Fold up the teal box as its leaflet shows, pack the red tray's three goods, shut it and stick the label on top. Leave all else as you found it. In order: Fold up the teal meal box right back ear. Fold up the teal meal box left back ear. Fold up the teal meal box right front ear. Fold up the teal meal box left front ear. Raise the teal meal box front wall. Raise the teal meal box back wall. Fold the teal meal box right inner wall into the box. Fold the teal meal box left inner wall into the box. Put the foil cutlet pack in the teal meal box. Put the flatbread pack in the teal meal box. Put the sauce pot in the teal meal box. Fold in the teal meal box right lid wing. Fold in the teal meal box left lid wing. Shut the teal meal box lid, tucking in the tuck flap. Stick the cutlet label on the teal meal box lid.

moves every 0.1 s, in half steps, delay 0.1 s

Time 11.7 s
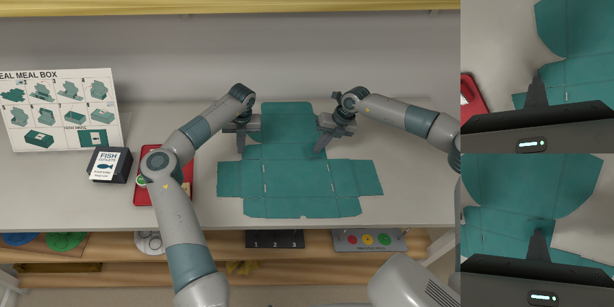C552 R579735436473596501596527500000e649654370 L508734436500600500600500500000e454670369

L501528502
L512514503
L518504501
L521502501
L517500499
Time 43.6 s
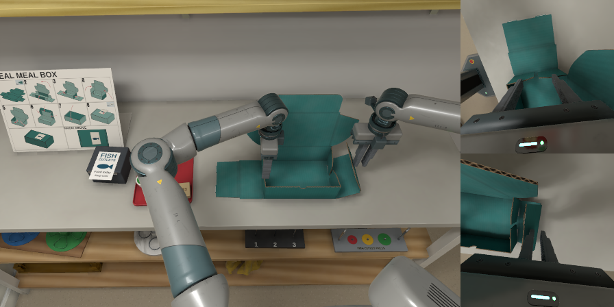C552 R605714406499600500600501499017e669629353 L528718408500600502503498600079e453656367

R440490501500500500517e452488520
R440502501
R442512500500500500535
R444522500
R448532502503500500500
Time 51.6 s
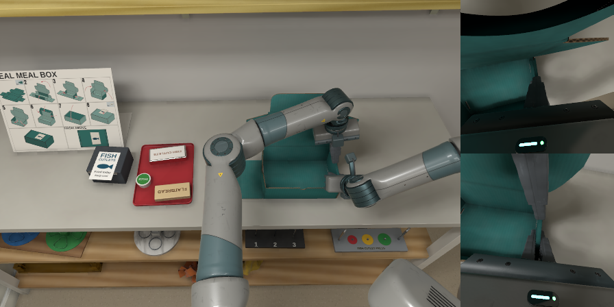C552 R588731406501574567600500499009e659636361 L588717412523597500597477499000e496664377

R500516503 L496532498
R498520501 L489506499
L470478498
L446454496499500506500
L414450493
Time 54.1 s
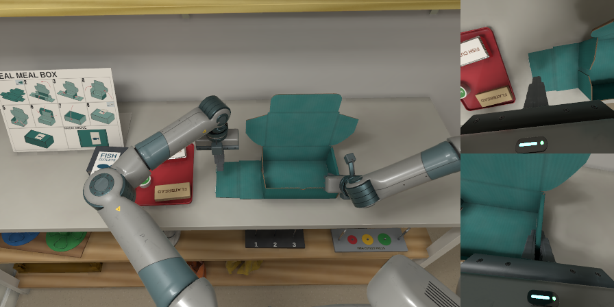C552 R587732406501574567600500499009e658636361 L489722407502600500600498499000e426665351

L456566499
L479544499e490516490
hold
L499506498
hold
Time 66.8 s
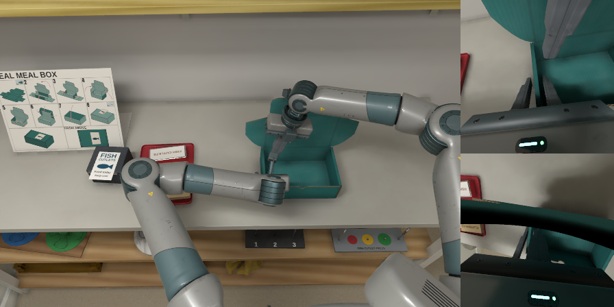C552 R537709410479598500598521500000e626632369 L527730407501574567600500499030e443672363

R634476467499500496500e617480465 L500410467
R634472474498500494500e605480462 L497388460500498500500
R633464483498500491500e593482461 L481378462496488501500
R634460490499500488500e585482459 L460386475490476500500
R633456496499500488500e577484458 L433420501482458499500
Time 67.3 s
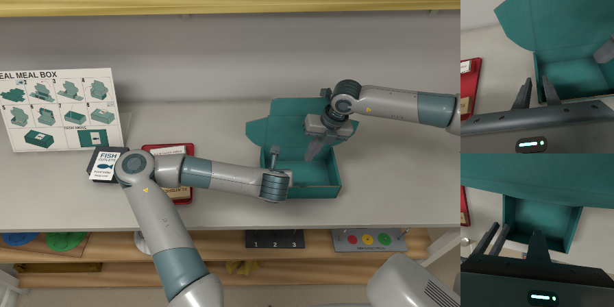C552 R564703404481598501598519499000e650627361 L527714401500574567600499500030e442660362

R632456497500500487500e572486459 L408460525475444497540e480462480
R632456497500500487500e568488457 L388492541471434492540e473466475
R630456498499500486500e563488457 L380504547470430490540e466474473
R631454500499502486500e558488458 L374508547473428488511e465488474
R631454500499502486500e555490457 L373508545473428485500
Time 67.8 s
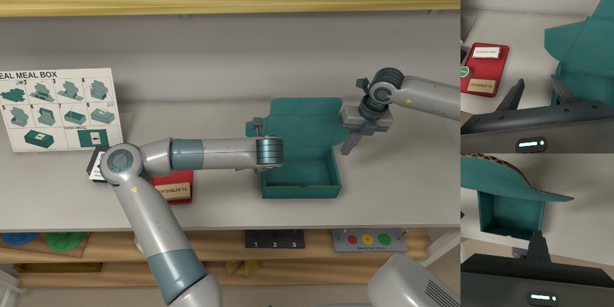C552 R590694404489599501599511499000e666623352 L509705405481584550593499536072e438650358

R633454498499500486500e553492457 L371512546477428483500
R627456498500500487500e549494459 L371514546478428482500
R610460498499500488500e540498467 L373516548481428479500
R587468498e529498475 L376516548483430478500
R554480498499500493500 L373520548486430475500
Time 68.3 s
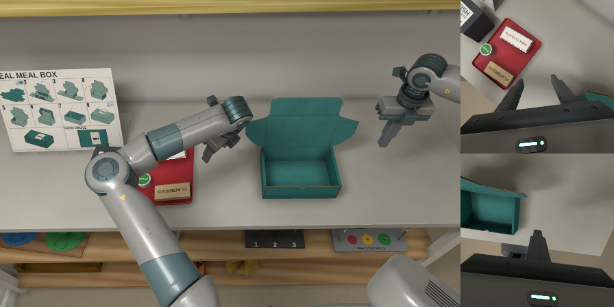C552 R616685404497600500600503499000e677622342 L484707415474594522564500577074e431652353

L373520548488430474500
R509496498 L373520548491428472500
L373522548494428472500
L377528547498430471500
L385538544500436474500
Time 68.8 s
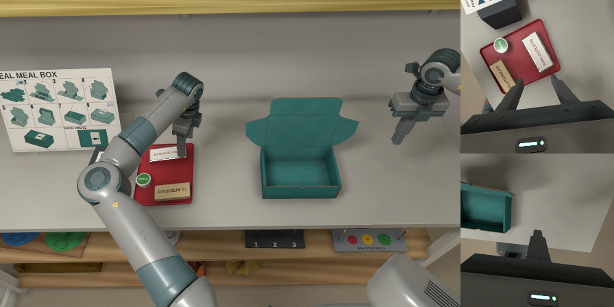C552 R623683404500600500600500499000e680621340 L458711425487599502519501598074e426657350

L413550532502452480500
L445556520503468488500
L476542511
L491522505
L498506501
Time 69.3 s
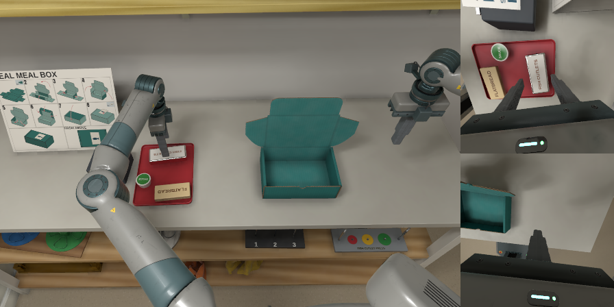C552 R623683404501600500600499499000e679621340 L441721432501600499487501599074e424663349

hold
hold
L505516496
L508534497500498500500
L508552497
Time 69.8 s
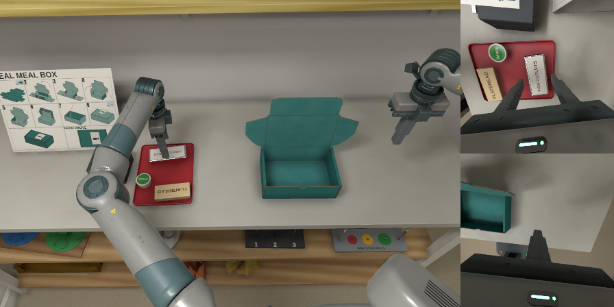C552 R623683404500600500600500499000e679621340 L441723432500600500486500599074e423664349

L506556498
L503550498
L503538498
L503524498
L502510499500500500497
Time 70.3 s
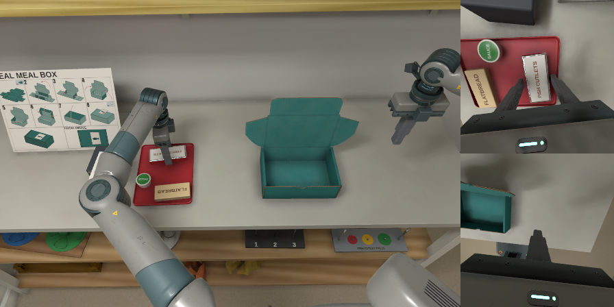C552 R623683404501600500600499499000e679621340 L442733432500600500485500599074e423669348

hold
L500498497500500500497
hold
L500498497500500500497
hold
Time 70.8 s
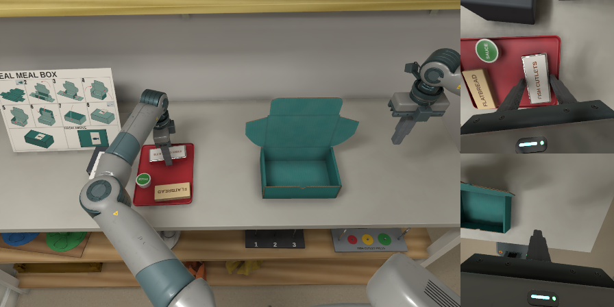C552 R623683404501600500600499499000e679621340 L442734432500600500485500599065e423670349

L502498499500500500497
hold
L502498496501500502497
hold
L500496497500500500497
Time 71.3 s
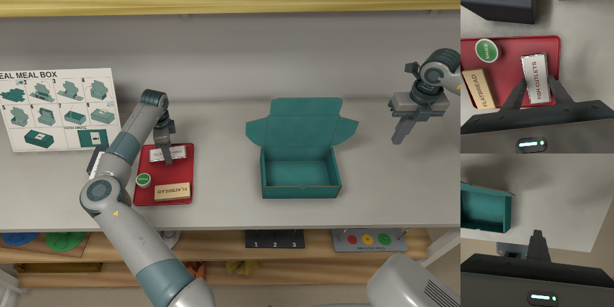C552 R623683404500600500600500499000e679621340 L442734432500600500485500599060e423670349

hold
L502492499500500500497
L502470499
L505442496
L520412487500508500500
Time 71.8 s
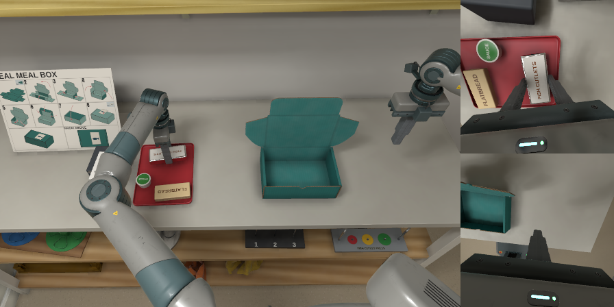C552 R623683404501600500600499499000e679621340 L442732432500600500485500599059e423669349

L545396473500518500500
L577408458500532500500e499458493
L601430444500542500500e499466496
L617454435500550500500
L624466432500554500500
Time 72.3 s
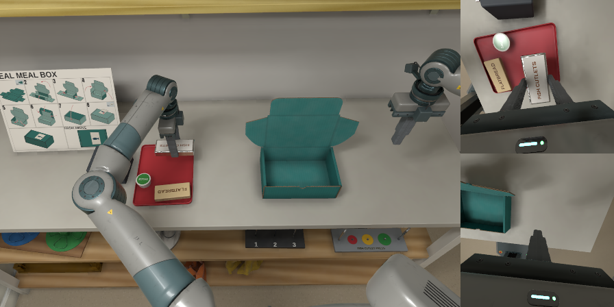C552 R623683404500600500600500499000e679621340 L454716426500600500502500600058e422662347

L627472429499554498500
L629472431499554498500
L630472430499554498500
L630472432499554498500
L631474434499554498500
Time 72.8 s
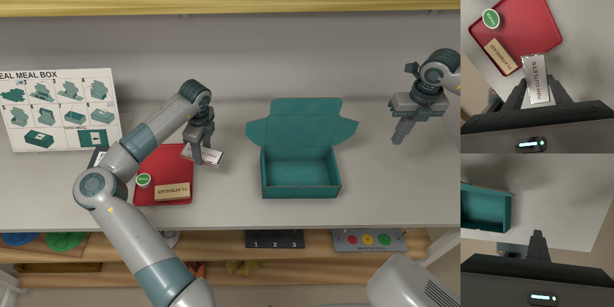C552 R623683404501600500600499499000e679621340 L479710412500600501539499592058e424659348

L635478439497556500500e552484541
L637480445500556500500e565480548
L639484451500556500500
L641488459500554500500
L642490468499552498500
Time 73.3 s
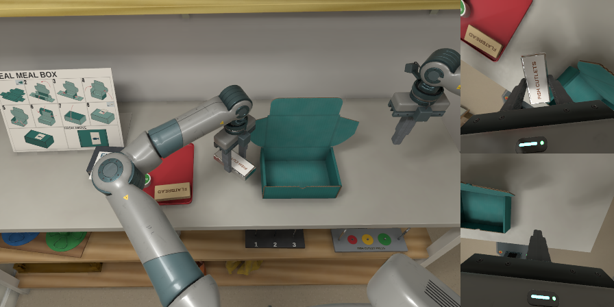C552 R623683404501600500600499499000e679621340 L506706401500600501571500571058e434656356

L643494483499552498500
L644498493499550498500
L644502503500548500500
L644504510500548500500e630498551
L642508517500546500500e633500544
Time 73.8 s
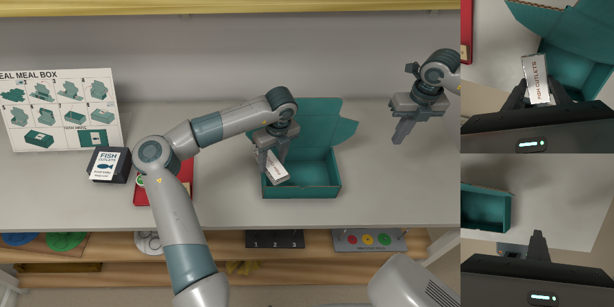C552 R623683404500600500600500499000e679621340 L535706399500600500591500542058e455655368

L642510519502546499500e635500537
L641514522502546499500
L637516523502546499500
L617514521502540499500
L591512516502532499500
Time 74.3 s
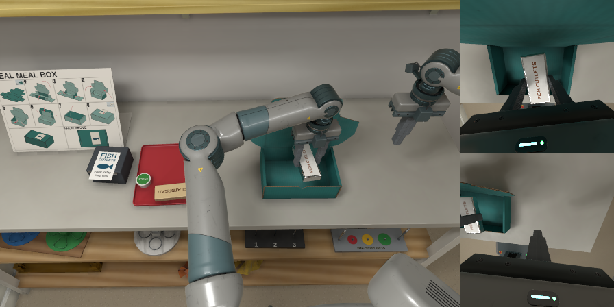C552 R623683404500600500600500499000e679621340 L563709404500600499599501511058e482655375

L555506508
L524502504
L506498501
hold
hold
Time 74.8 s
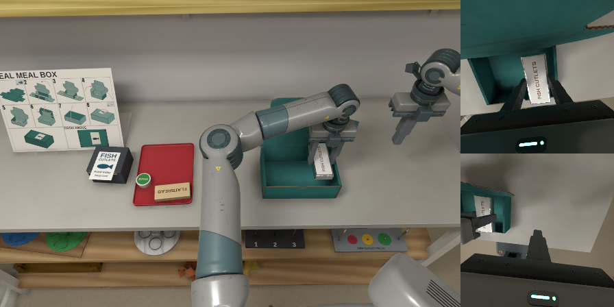C552 R623683404500600500600500499000e679621340 L573710406500600500600500500058e494655376

hold
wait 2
L496496498
hold
L496496498
hold
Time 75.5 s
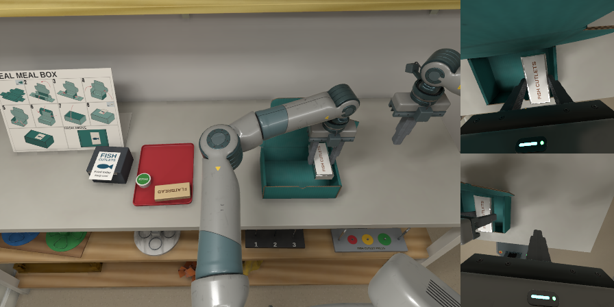C552 R623683404500600500600500499000e679621340 L573710406500600500600500500058e494656376

hold
L494522499
L493548501
L493582501500502500500
L495600504
L498598504
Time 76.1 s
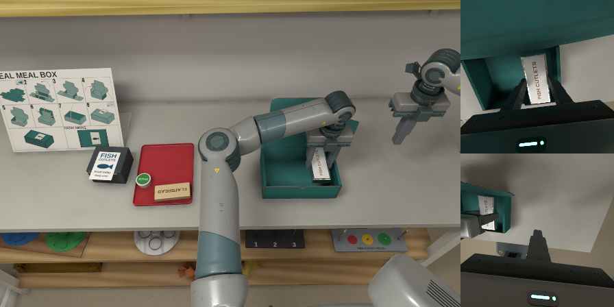C552 R623683404500600500600500499000e679621340 L572719406500600500600500499058e493659377

L498584504
L500558503
L498538501
L498518501
L497508500500500500511
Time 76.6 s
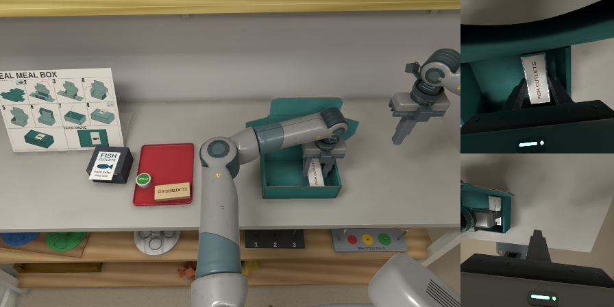C552 R623683404500600500600500499000e679621340 L572733407500600500600500499058e492669377

hold
hold
hold
L498494497
L499470496
L499440493
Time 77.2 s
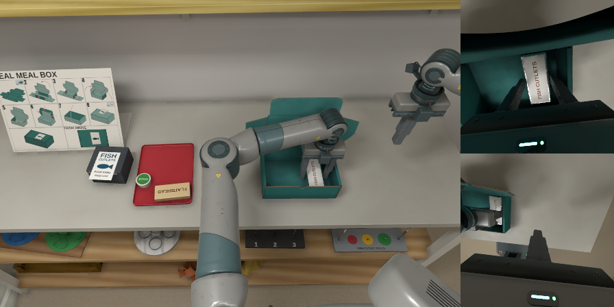C552 R623683404500600500600500499000e679621340 L572734408500600500600500499069e492669377

L499404488
L493380485502498499500
L477372483500490500500
L453380481500482500500
L416414479500468500500
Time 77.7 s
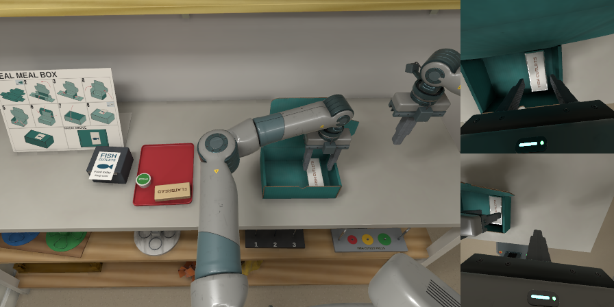C552 R623683404500600500600500499000e679621340 L571717406500600500600500500069e492659377

L386452480499456498500
L364484481499448498500
L357500482499444498500
L354504481498444501500
L356506480498442501500
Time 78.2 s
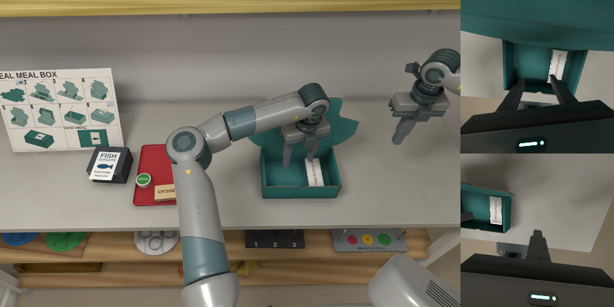C552 R623683404500600500600500499000e679621340 L550706402501600501596499529069e471654373

L356504480498442501500e374502451
L356506480498442501500
L354506481498442501500
L355508483498444501500
L355510486500444500500
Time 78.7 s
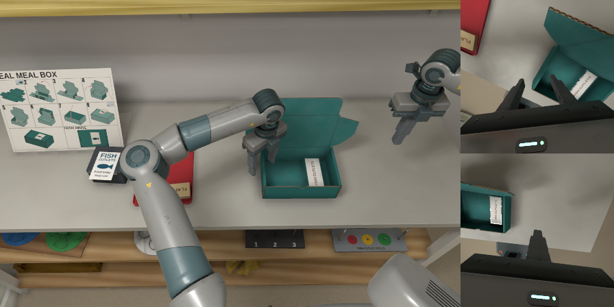C552 R623683404500600500600500499000e680621340 L521708399500600500577499564069e445655363

L355512486500444500500
L355514486500442500500
L358516486498442501500
L358516486498442501500e415514419
L358516486498442501500e422512419
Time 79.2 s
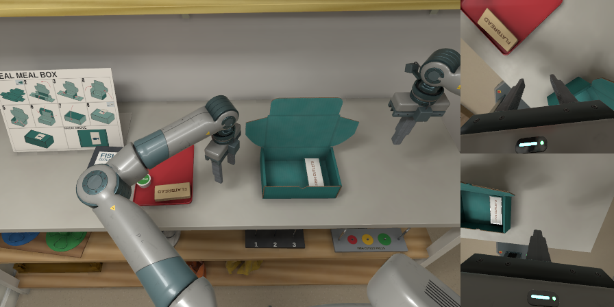C552 R623683404500600500600500499000e679621340 L492711397501600500546499589069e423659348

L356514487500442500500e429510418
L356514487500444500500
L359522488501444502500
L369534488500448503500
L400548489500460503500
